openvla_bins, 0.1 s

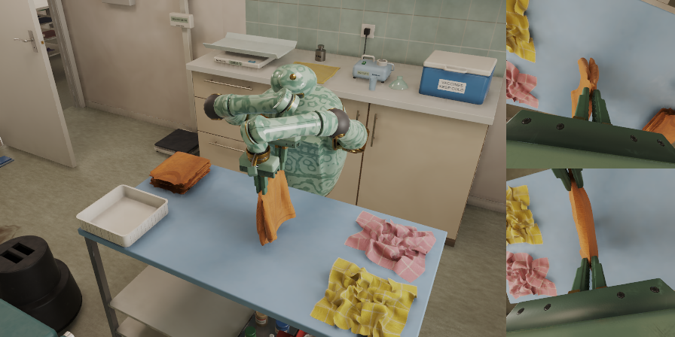R 88 -9 1451, -6 95 30, -90 -18 40, 6. L 26 64 1349, 8 80 59, -90 -20 39, 7. Base. Camera 1001, -2 -85 -52

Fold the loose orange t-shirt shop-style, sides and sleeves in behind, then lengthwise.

123 125 125 130 120 127 16 128 126 124 130 119 127 16 128 128 128
